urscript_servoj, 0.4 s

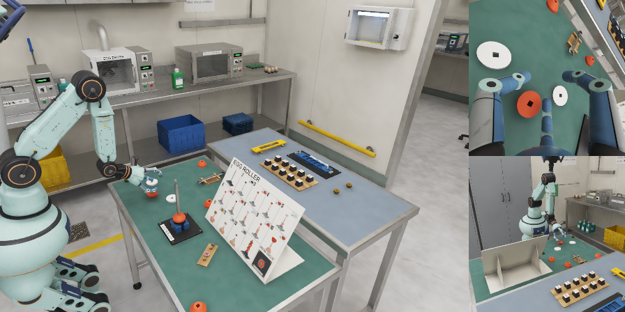R joints -4 34 142 0 -59 76, 459 35 76, 80 6 -60, 21 -96 19, 59, tips 0 -38 146, 32 18 146, -33 19 146. Torso joints 262. Base. Camera 78 -1210 902, 49 73 -48, 83 -55 1
servoj([-0.0653, 0.6008, 2.4865, -0.0042, -1.0231, 1.3244])
rq_move(149)
set_thumb([0.000, -0.038, 0.146])
set_index([0.032, 0.018, 0.146])
set_middle([-0.033, 0.019, 0.146])
set_torso([0.262])
set_base([0.000, 0.000, 0.0000])

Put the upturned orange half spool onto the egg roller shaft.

servoj([-0.0652, 0.4160, 2.3527, -0.0027, -0.3050, 1.5653])
rq_move(145)
set_thumb([0.000, -0.039, 0.147])
set_index([0.033, 0.019, 0.147])
set_middle([-0.034, 0.019, 0.147])
